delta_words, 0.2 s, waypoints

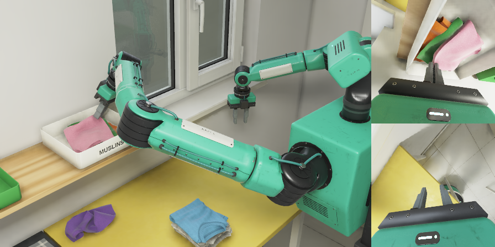R 234 965 1738, 0 100 0, 98 0 21, 34. L -292 724 1348, -52 86 3, -37 -19 -91, 3. Base. Camera 1907, 0 49 87, 100 0 0

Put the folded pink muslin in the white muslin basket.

R right 0 L right 1 down 3 away 4 tipaway 0 open 1 B500500500
